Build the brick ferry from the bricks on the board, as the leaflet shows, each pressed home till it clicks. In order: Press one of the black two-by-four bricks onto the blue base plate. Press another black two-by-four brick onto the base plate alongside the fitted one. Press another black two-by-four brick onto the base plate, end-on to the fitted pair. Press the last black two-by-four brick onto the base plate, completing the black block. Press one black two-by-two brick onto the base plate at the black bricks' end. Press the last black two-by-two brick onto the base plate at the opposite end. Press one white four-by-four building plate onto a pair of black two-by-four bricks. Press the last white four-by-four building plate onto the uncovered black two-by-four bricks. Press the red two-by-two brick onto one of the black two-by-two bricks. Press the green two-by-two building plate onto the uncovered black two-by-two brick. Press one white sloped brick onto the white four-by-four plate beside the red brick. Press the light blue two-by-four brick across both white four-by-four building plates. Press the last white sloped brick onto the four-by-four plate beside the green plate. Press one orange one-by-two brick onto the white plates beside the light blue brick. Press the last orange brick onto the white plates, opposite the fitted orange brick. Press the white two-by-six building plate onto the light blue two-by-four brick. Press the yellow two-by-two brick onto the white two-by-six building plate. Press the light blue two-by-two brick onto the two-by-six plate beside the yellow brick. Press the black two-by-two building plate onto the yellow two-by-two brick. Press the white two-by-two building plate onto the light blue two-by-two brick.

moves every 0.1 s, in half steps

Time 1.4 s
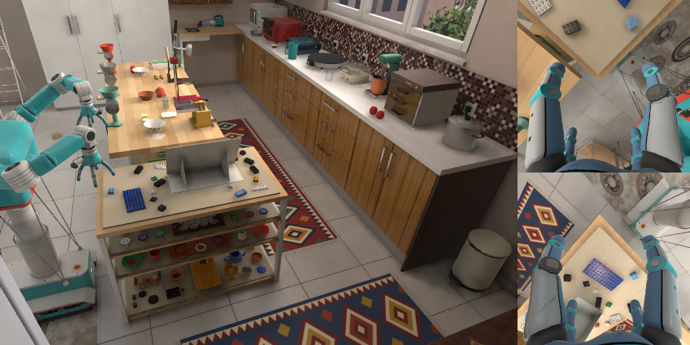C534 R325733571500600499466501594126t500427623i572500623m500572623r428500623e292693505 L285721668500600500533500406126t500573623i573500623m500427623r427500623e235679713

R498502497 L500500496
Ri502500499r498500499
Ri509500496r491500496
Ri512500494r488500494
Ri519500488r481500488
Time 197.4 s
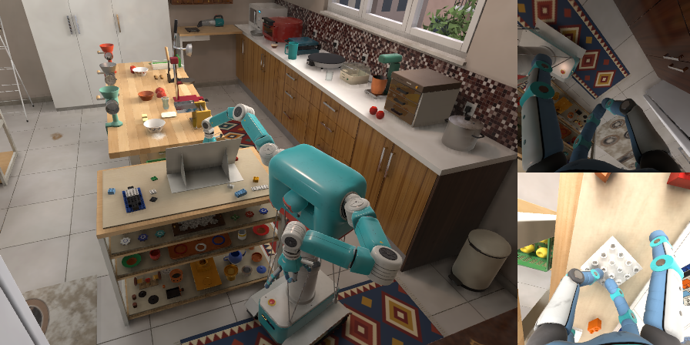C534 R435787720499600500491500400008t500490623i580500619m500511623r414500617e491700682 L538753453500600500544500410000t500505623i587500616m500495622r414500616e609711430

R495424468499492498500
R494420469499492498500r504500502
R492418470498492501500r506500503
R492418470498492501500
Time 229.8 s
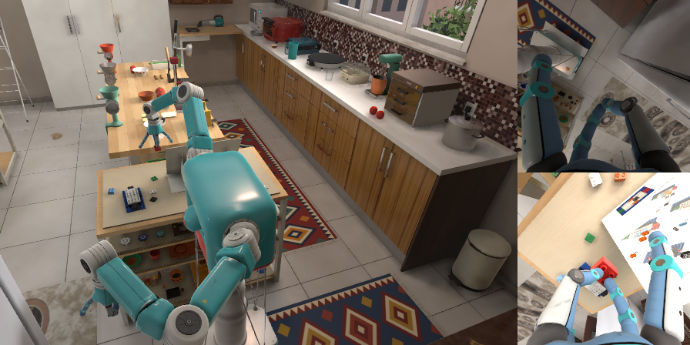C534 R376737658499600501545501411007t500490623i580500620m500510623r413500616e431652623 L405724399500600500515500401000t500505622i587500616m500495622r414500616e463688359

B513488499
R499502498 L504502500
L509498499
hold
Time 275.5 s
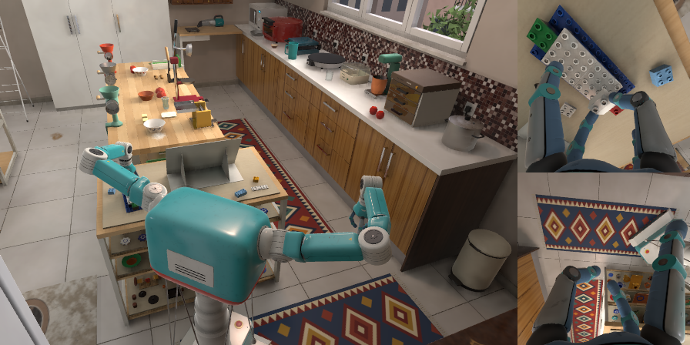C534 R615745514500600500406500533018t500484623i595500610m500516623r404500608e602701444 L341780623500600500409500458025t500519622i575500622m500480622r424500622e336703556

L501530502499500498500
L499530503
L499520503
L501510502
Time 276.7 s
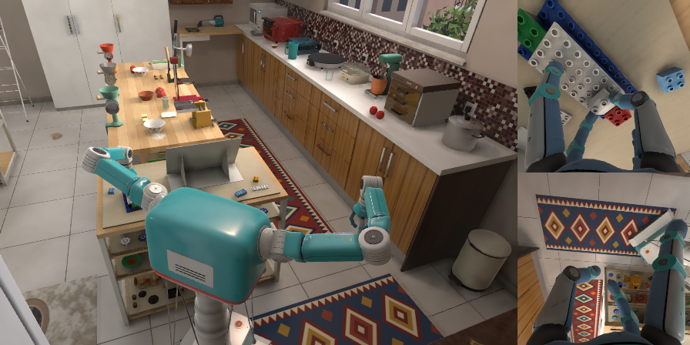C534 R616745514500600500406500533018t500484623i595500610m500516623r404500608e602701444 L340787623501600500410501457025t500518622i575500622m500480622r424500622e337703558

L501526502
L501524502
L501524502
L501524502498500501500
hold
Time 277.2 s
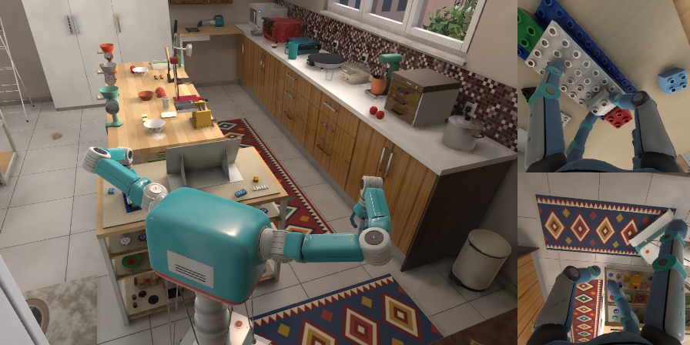C534 R616746513500600500406500533018t500484623i595500610m500516623r404500608e602701444 L340787623500600500410501457025t500519622i575500622m500480621r424500622e337704559

hold
L500518500t500488494m500518492
L500512500t500499500m500501500
L500506500t500501500m500499500
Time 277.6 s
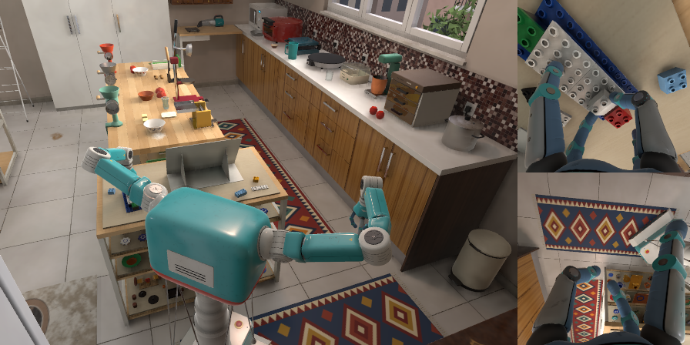C534 R616746514500600500406500533018t500484623i595500610m500516623r404500608e602701444 L340787623500600500410500457027t500520622i575500622m500479622r424500622e337704559

L500500500t500502500m500498500
L501484502t500502500m500499500
L504468500t500499500m500502500
L513452495500504500500t500501501i520500488m500500501r479500487
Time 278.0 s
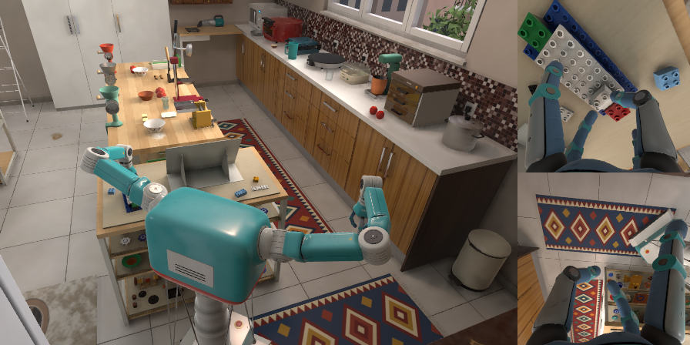C534 R615745514500600500406500533018t500484623i595500610m500516623r404500608e602701444 L341782623500600500410500457029t500521622i576500622m500478622r424500621e336703557

L523448489500510500500t500498500m500504499r481500488
L546466480500516500500t500502501i511500493m500499501r489500493
L569490471500522500500i508500494r493500494
L587502466500524500500
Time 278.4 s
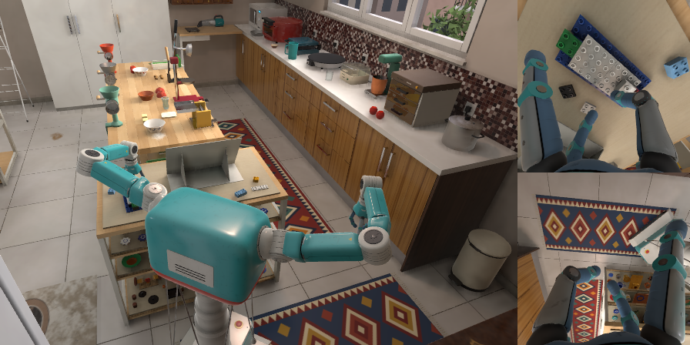C534 R615745514500600500406500533018t500484623i595500610m500516623r404500608e602701444 L352776618500600500405500470031t500522623i593500611m500478623r407500611e334702552

L597504464498524501500r496500497
L601504467498524501500
L602504468500524500500
L601504474500524500500
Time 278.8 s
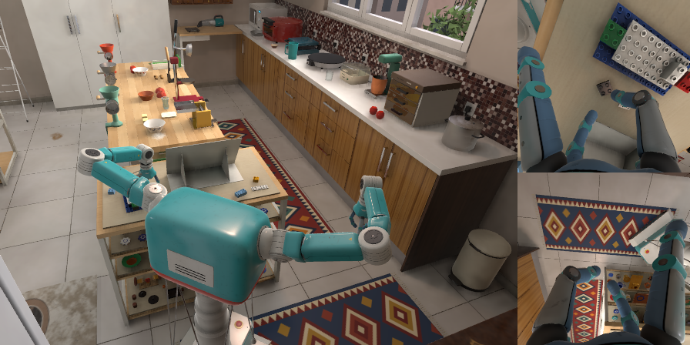C534 R615745514500600500406500533018t500484623i595500610m500516623r404500608e602701444 L373776610500600500401500488032t500523623i596500609m500478623r403500608e335701553

L601502478500522500500
L601502483499522498500
L600504486499524498500
L599504491500524500500e540490560
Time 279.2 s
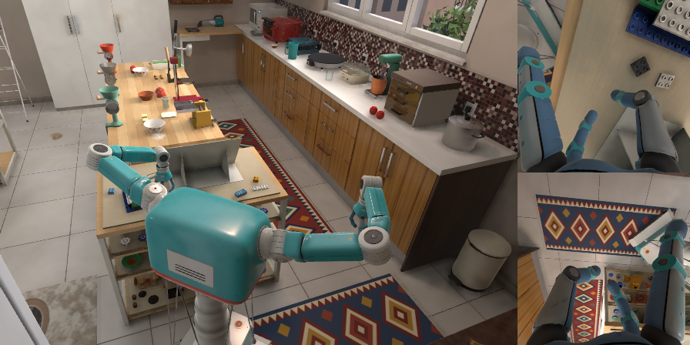C534 R615745514500600500406500533018t500484623i595500610m500516623r404500608e602701444 L394777605500600500400500505032t500523623i596500609m500478623r404500608e340701562

L599502496500524500500
L599500500500524500500
L600504502500522500500
L599504507500522500500
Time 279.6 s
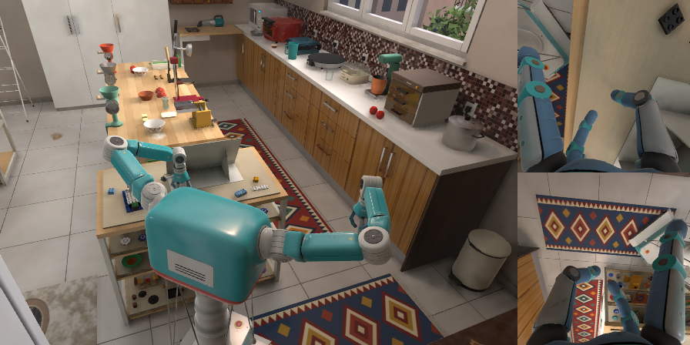C534 R615745514500600500406500533018t500484623i595500610m500516623r404500608e602701444 L415777605499600500403499522032t500523623i596500609m500478623r404500608e352699577

L599502512499524498500e575494561
L598502517499524498500e579494556
L597502520500524500500e583498551
L596504523500524500500e584502546
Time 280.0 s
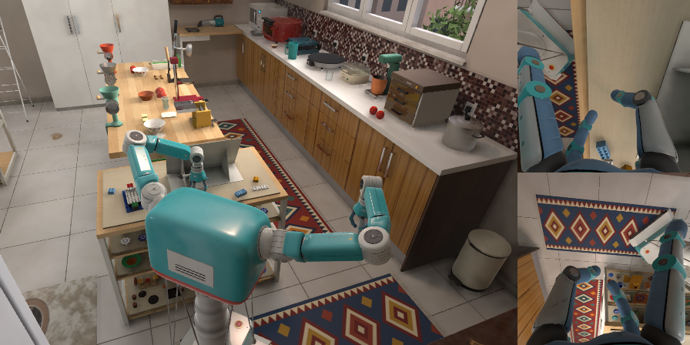C534 R615745514500600500406500533018t500484623i595500610m500516623r404500608e602701444 L436777608499600499408500540032t500523623i596500609m500478623r404500608e369699589

L597504527500524500500
L597502532500522500500
L595502535500522500500
L595502540502524499500
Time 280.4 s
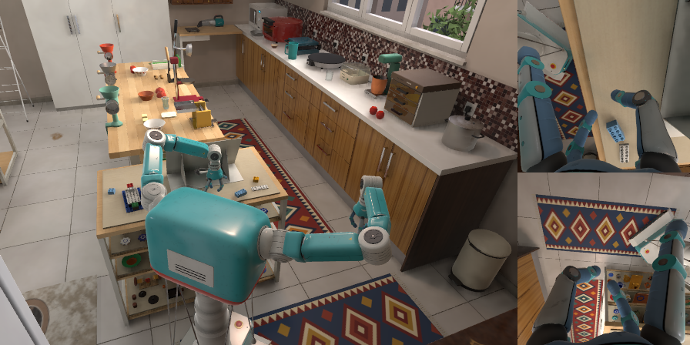C534 R616745514500600500406500533018t500484623i595500610m500516623r404500608e602701444 L457777615499600499417500555032t500523623i596500609m500478623r404500608e389701597

L595504544502524499500
L594504547500524500500
L592502551500524500500
L582502550500522500500
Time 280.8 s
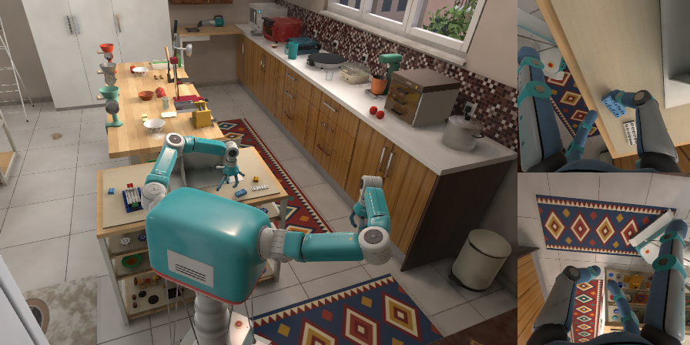C534 R616745514500600500406500533018t500484623i595500610m500516623r404500608e602701444 L477777625499600500428500569032t500523623i596500609m500478623r404500608e410706600

L572508544500522500500t500496500m500505500
L550538534502518499500t500495500
L531562521502510499500t500495500m500506500
L513548511502504499500t500495500m500505500
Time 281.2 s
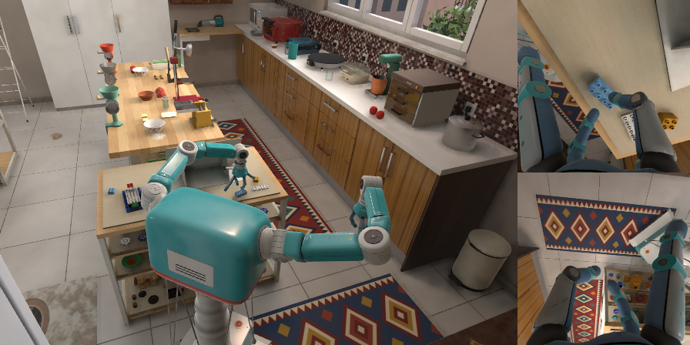C534 R616745514500600500406500533018t500484623i595500610m500516623r404500608e602701444 L487785631499600499436500577022t500518623i596500609m500482623r404500608e424715599

L505518504t500494497i499500501m500509496
Lt500497500i500500499m500502500
L500502500500500500500t500495498i499500500m500508496r501500501
Lt500501501i501500499m500498501r500500499
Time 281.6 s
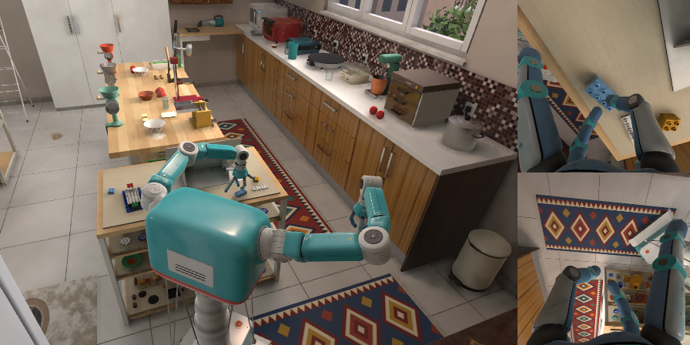C534 R616745514500600500406500533018t500484623i595500610m500516623r404500608e602701444 L487786631500600500436500577010t500512622i595500609m500489621r404500609e425716599

L501504502m500498501
L503510501r499500499
L506520499500502500500r497500497
L507528500r497500497
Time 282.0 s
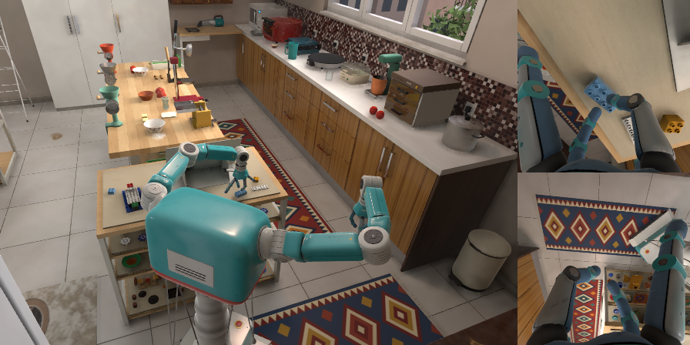C534 R616745514500600500406500533018t500484623i595500610m500516623r404500608e602701444 L488788631500600500437500578015t500515623i597500608m500486623r406500610e426717599

L507530500
L504524500r498500498
L503514501
Lr498500498
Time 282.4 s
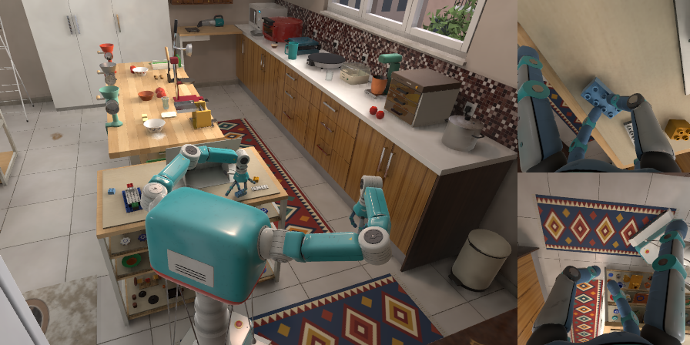C534 R616745514500600500406500533018t500484623i595500610m500516623r404500608e602701444 L488792631500600500437500578015t500515623i596500608m500486623r406500611e427720598

L500504500
Lt500496500m500503500
Lm500504500
Lt500496500m500505500
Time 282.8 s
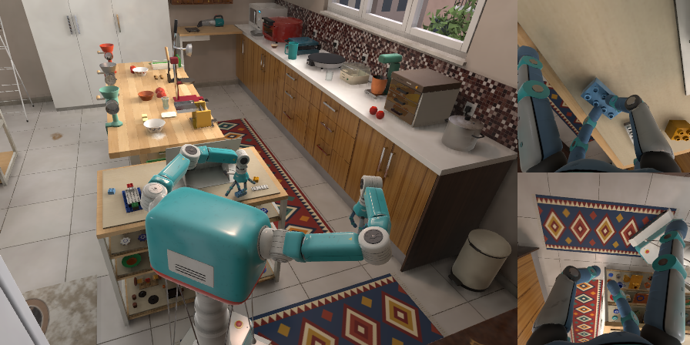C534 R616745514500600500406500533018t500484623i595500610m500516623r404500608e602701444 L488792631500600500437500578011t500512623i596500608m500487623r407500611e427720598

Lt500498499i499500501m500504498
Lt500494497i496500504m500509495r499500500
Lt500494497i495500504m500509495r502500502
Li495500504r504500503
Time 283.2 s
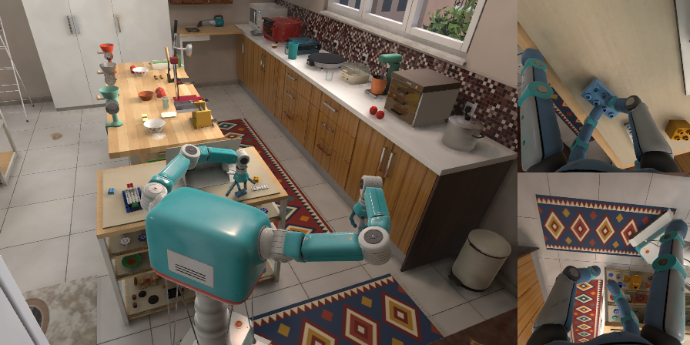C534 R616745514500600500406500533018t500484623i595500610m500516623r404500608e602701444 L488792631500600500437500578008t500511623i593500612m500489623r407500612e427720598

Li495500504r505500504
Li495500504r505500504
Li495500504r505500503
Li495500503r502500502
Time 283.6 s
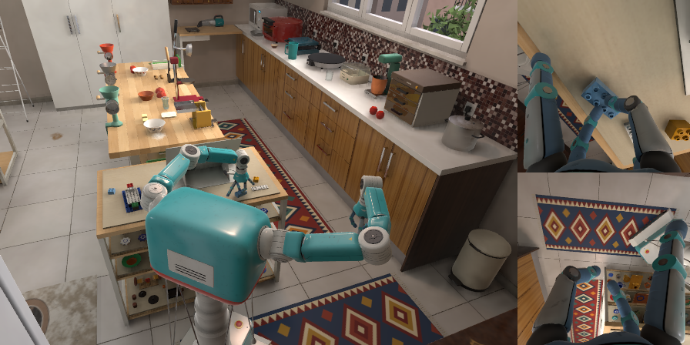C534 R616745514500600500406500533018t500484623i595500610m500516623r404500608e602701444 L488792631500600500437500578008t500511623i587500616m500489623r414500616e427720598

hold
Li499500501r503500502
L500504500i497500502r502500501
L500506500
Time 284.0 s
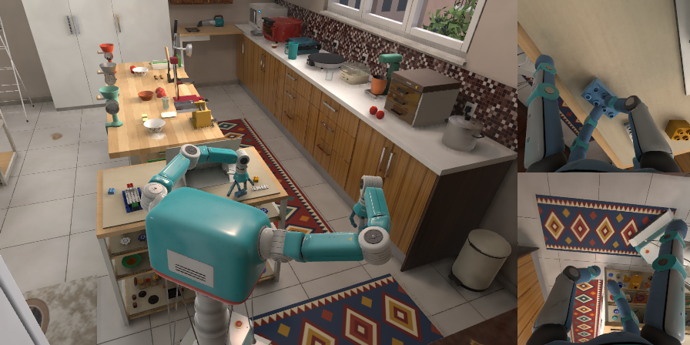C534 R616745514500600500406500533018t500484623i595500610m500516623r404500608e602701444 L488792631500600500437500578008t500510623i584500618m500489623r416500618e427720598

Li499500500r502500501
Lt500495498m500508497r502500501
Li499500500m500508496r503500501
Li497500501r503500501
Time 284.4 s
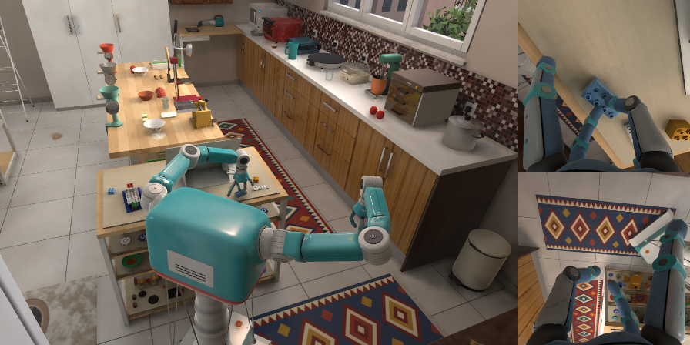C534 R616745514500600500406500533018t500484623i595500610m500516623r404500608e602701444 L488792631500600500437500578008t500510623i583500618m500489623r418500619e427720598

L500502500i496500502r503500501
L500496500r502500501
L495484499500498500500i499500501m500507497r501500501
L487470494500492500500i501500500r499500500
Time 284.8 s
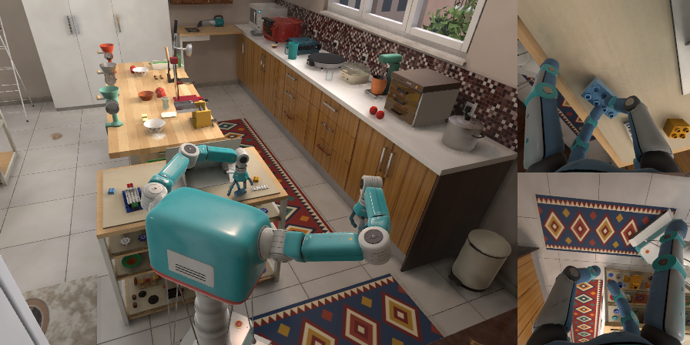C534 R616745514500600500406500533018t500484623i595500610m500516623r404500608e602701444 L487789630500600500436500577008t500510623i580500620m500489623r420500620e426719599

L470454488500486500500
L447442480500480500500i501500499
L427444473500476500500
L412460468500474500500
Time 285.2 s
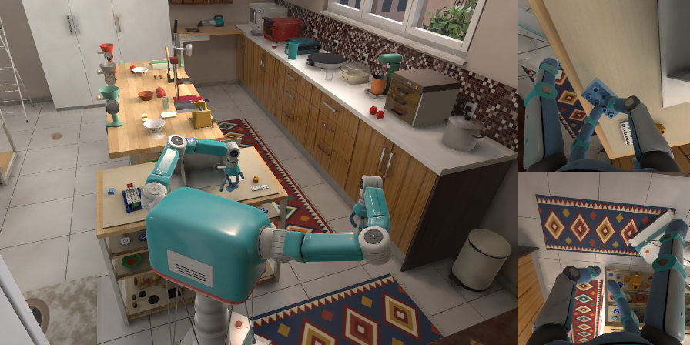C534 R616745514500600500406500533018t500484623i595500610m500516623r404500608e602701444 L474778626500600500425500566008t500510623i581500619m500489623r419500619e412709600

L405480467500474500500t500494497m500509495e400456491
L403494468498476501500i499500501r501500500
L403500468498476501500
L402504471500476500500
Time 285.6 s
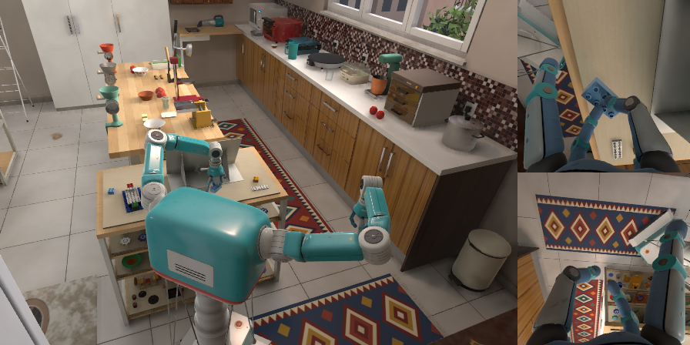C534 R616745514500600500406500533018t500484623i595500610m500516623r404500608e602701444 L452776619500600500414500551007t500510623i580500620m500489623r420500620e390701598

L403504476501474502500
L402502478499474503500
L403502480498476501500
L401504481498476501500
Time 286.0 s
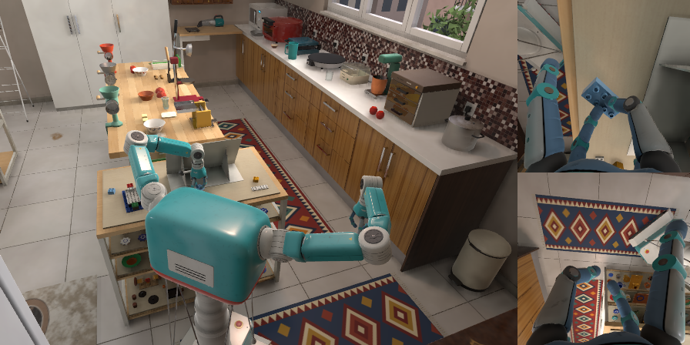C534 R616745514500600500406500533018t500484623i595500610m500516623r404500608e602701444 L431776614499600500406499533007t500510623i580500620m500489623r420500619e370700590

L400504484498474501500
L401502486500474500500
L401502488501476502500
L399502489499476503500
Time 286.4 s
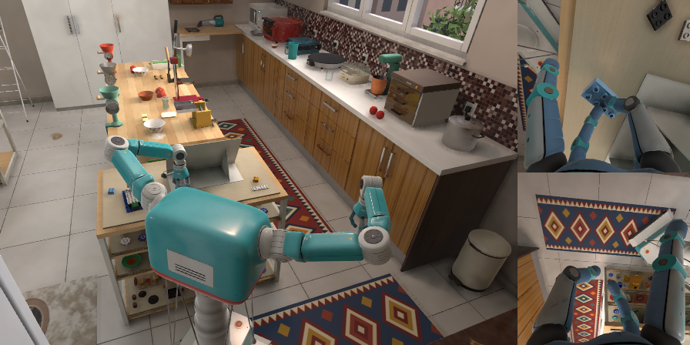C534 R615745514500600500406500533018t500484623i595500610m500516623r404500608e602701444 L409776611499600501401499515007t500510623i580500620m500489623r420500619e353700578

L400502491498476501500
L399502494500476500500
L399502497500474500500
L400502498499474503500
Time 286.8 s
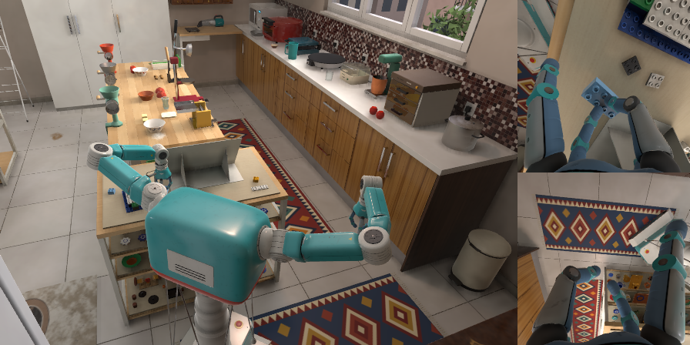C534 R615745514500600500406500533018t500484623i595500610m500516623r404500608e602701444 L386776610499600500400499496007t500510623i580500620m500489623r420500619e340701563

L401502500499474503500
L400500503500476500500
L398500504500476500500
L397502506499474503500e482508457
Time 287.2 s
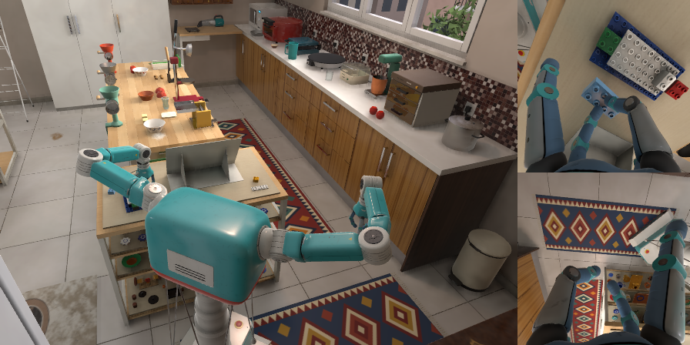C534 R615745514500600500406500533018t500484623i595500610m500516623r404500608e602701444 L364775610499600500403499477007t500510623i580500620m500489623r420500619e334701551

L406502509499474503500
L415502510500476500500
L432502507500478500500
L457502506501484502500
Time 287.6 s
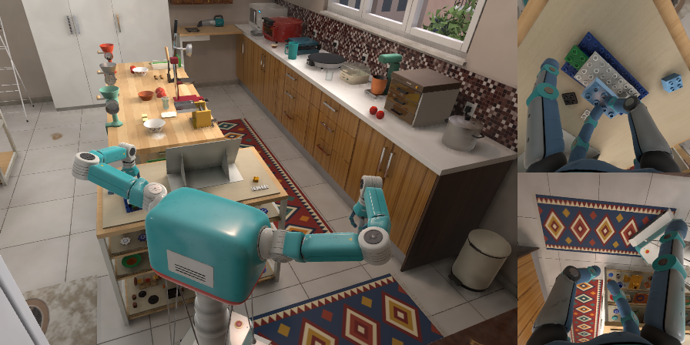C534 R615745514500600500406500533018t500484623i595500610m500516623r404500608e602701444 L347775612499600500408499461007t500510623i580500620m500489623r420500619e332702546

L480502505501492502500
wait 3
L501500502
hold
L503502501
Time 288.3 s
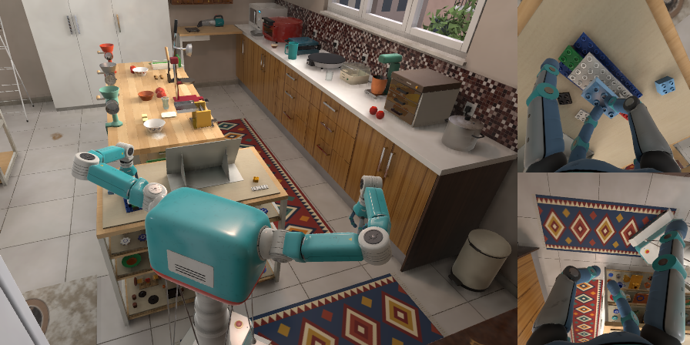C534 R615745514500600500406500533018t500484623i595500610m500516623r404500608e602701444 L345775613498600500409498459007t500510623i580500620m500489623r420500619e332702545

L503504498499498498500
L503510498
L501520502499500498500
L501528502
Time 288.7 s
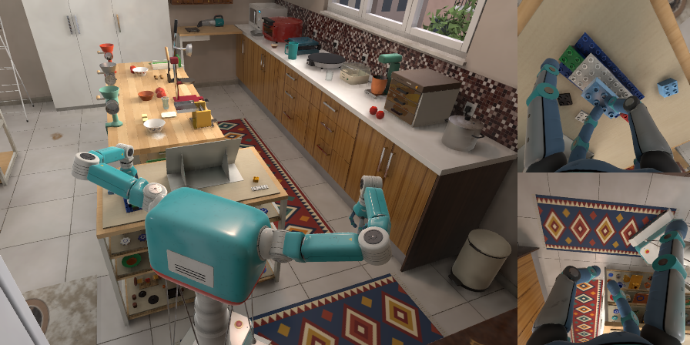C534 R615745514500600500406500533018t500484623i595500610m500516623r404500608e602701444 L345777612499600499409499458007t500510623i580500620m500489623r420500619e332702546

L501530502
L501524502
L502516503
hold
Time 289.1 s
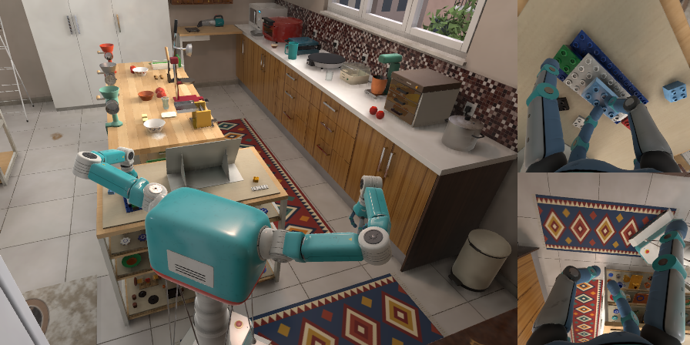C534 R615745514500600500406500533018t500484623i595500610m500516623r404500608e602701444 L345782613500600499409499458007t500510623i580500620m500489623r420500619e333702548

hold
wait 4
L503500501
hold
hold
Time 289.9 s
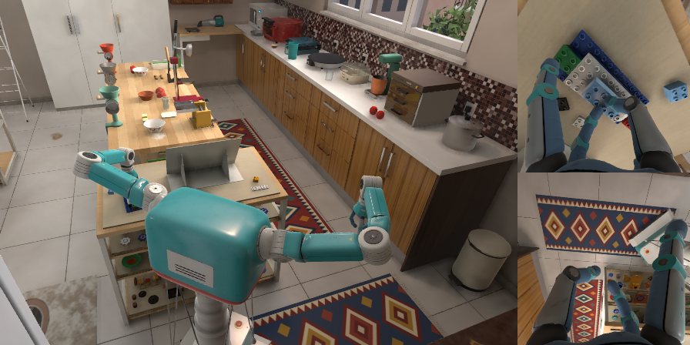C534 R615745514500600500406500533018t500484623i595500610m500516623r404500608e602701444 L346782613500600499409499458007t500510623i580500620m500489623r420500619e333702548

hold
L501506502
L501510502
L501518502
L501524502
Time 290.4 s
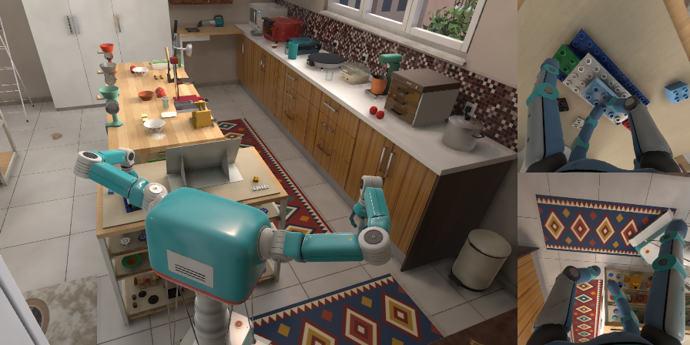C534 R616745514500600500406500533018t500484623i595500610m500516623r404500608e602701444 L345783613500600500409500458007t500510623i580500620m500490623r420500619e333702548

L501530502500500500500
L501534502
hold
hold
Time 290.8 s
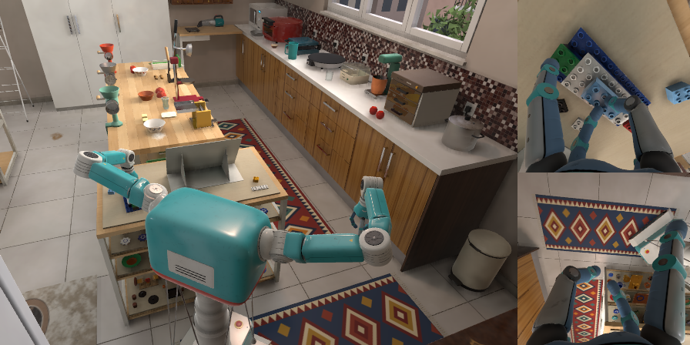C534 R616746513500600500406500533018t500484623i595500610m500516623r404500608e602701444 L346784613499600500409500458007t500511622i580500620m500490622r420500619e333702549

hold
L501520502t500495498i501500499m500507497r499500500
L501512502t500499499i508500495m500502499r493500497
L501506502t500504500i511500493m500497500r489500493
L501498502t500505501i511500493m500494501r488500492
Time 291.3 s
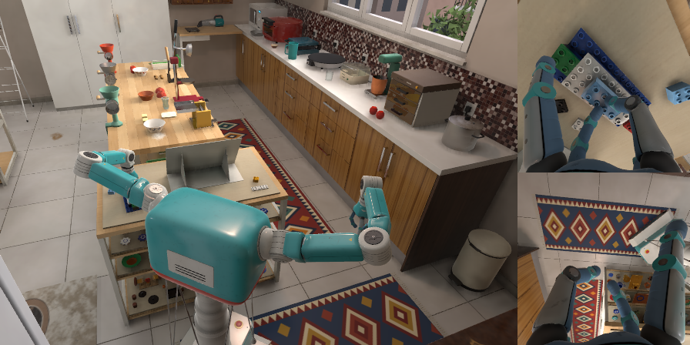C534 R616746514500600500406500533018t500484623i595500610m500516623r404500608e602701444 L346784613500600500409499458008t500511622i586500616m500490622r413500616e333702549

L501492502t500506501i510500493r493500495
L500484500i507500494r495500496
L495472499499506498500t500501500r497500497
L485460495497514499500t500504500m500495500r496500497e491504477
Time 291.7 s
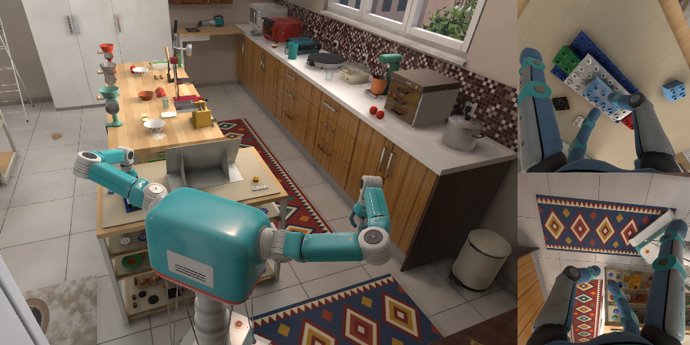C534 R615745514500600500406500533018t500484623i595500610m500516623r404500608e602701444 L345780613500600500408500460019t500517623i595500610m500484623r407500611e332702547

L469446486495520499500t500511500m500488500
L453436479495526499500t500511500
L438430473495530499500
L430428471494530497500
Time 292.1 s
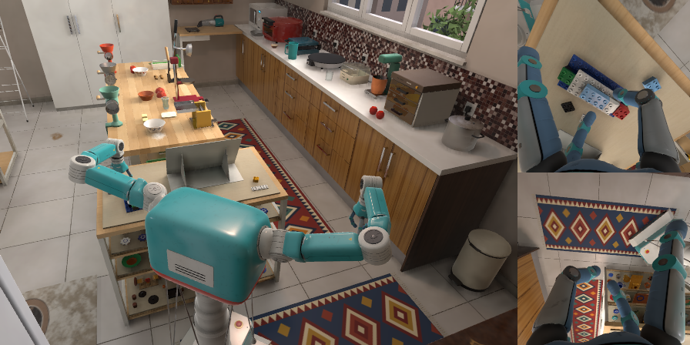C534 R615745514500600500406500533018t500484623i595500610m500516623r404500608e602701444 L335767608501600496403500478040t500527623i596500608m500474623r404500609e330703540

L426428469492530498500
L429428470493530500500
L437428472494530501500e498502492
L446432476494528501500e499502498
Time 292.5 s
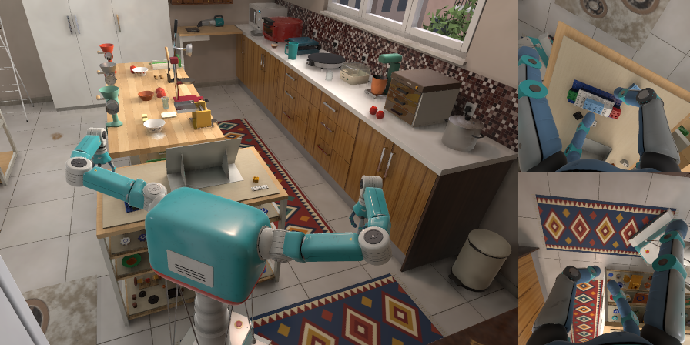C534 R615745514500600500406500533018t500484623i595500610m500516623r404500608e602701444 L319750602500600492400500500042t500528623i596500608m500472623r404500609e330703536

L463450484494522501500
L477470492496514500500
L490488499498508501500
hold
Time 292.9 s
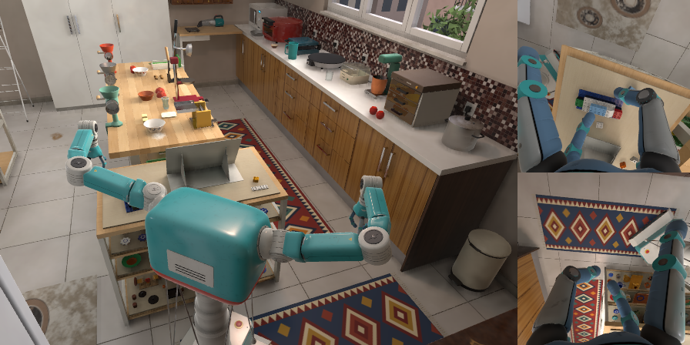C534 R615745514500600500406500533018t500484623i595500610m500516623r404500608e602701444 L313742599499599489401500512042t500528623i596500608m500472623r404500609e330702536

hold
hold
B503500495
B509500486
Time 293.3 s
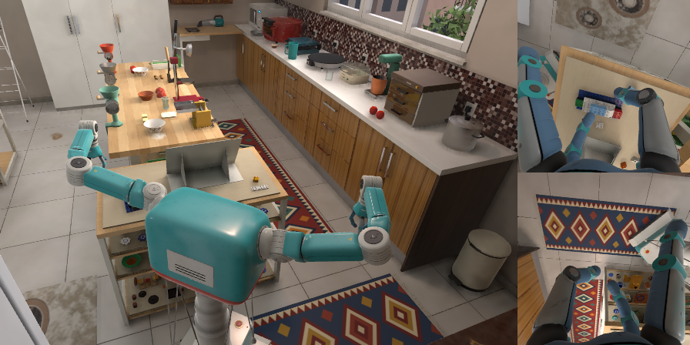C534 R616745514500600500406500533018t500484623i595500610m500516623r404500608e602701444 L313742600498599489401500512042t500528623i596500608m500472623r404500609e330702537

B516500472
L509502508 B522499458
R509510504 L512500509 B529499450
L498502497 B534499444
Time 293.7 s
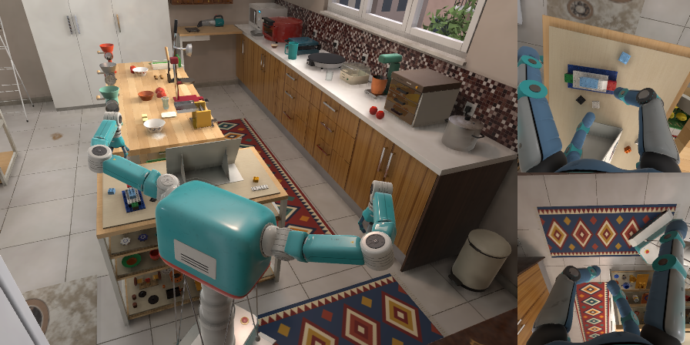C534 R623746505500600500411500545018t500484623i595500610m500516623r404500608e601701438 L334742628497599489403499525042t500528623i596500608m500472623r404500609e340702559

B538497440
B542496435
L506500503 B545496428
R497498499 B548494424
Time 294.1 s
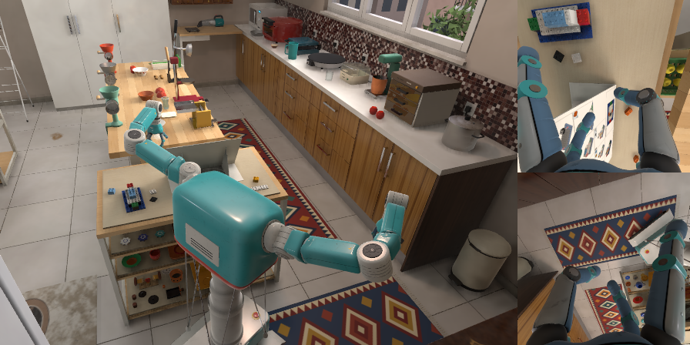C534 R632745487500600500422500563018t500484623i595500610m500516623r404500608e596700427 L376743669495599490411500545042t500528623i596500608m500472623r404500609e366702598

B550493428
B549494430
B547495425
B550493423
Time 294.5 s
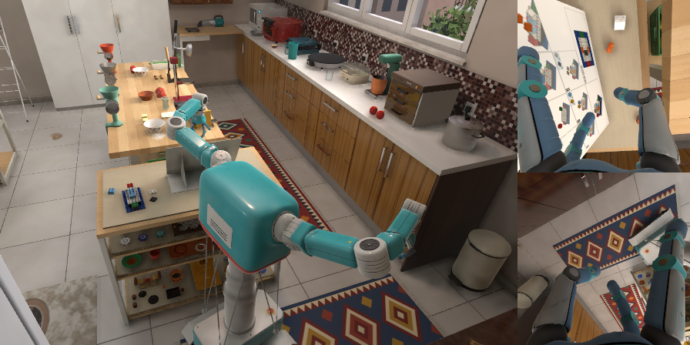C534 R642744474500600499437501577018t500485623i595500610m500516623r404500608e589696418 L428745705493599490421500562042t500528623i596500608m500472623r404500609e401702632

B549490421
R502518471 B534493428
R474496476 B531492450
L486500492 B531488479
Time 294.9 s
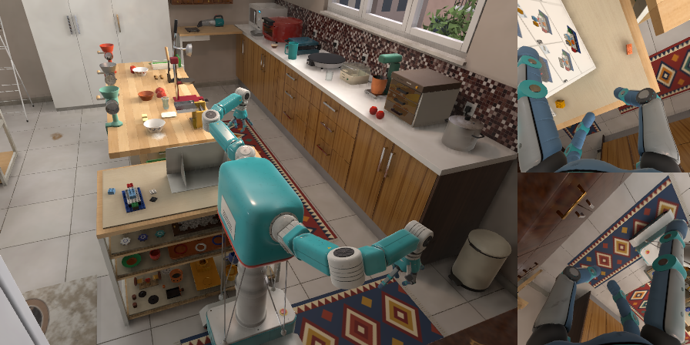C534 R633743444502600499458502591018t500484623i595500610m500516623r404500608e571692408 L483742721493600494439500579042t500528623i596500608m500472623r404500609e447703662

R522522499 B528487485
R535526508 B524489490
R500502507 L497504502 B517491498
R483490498 L474498494 B510489509
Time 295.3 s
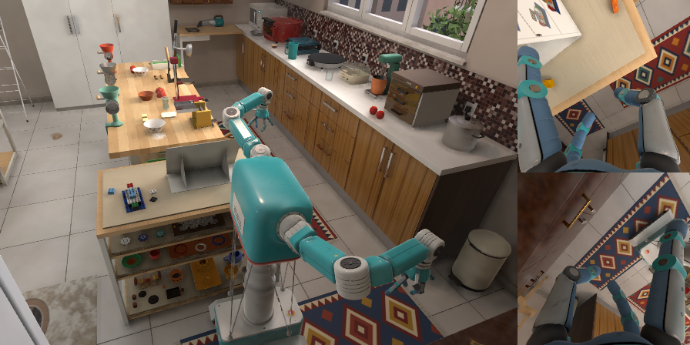C534 R639745439500600500465501594018t500484623i595500610m500516623r404500608e574698404 L510743727490599494445499584042t500528623i596500608m500472623r404500609e472702671

hold
R508508498
hold
hold
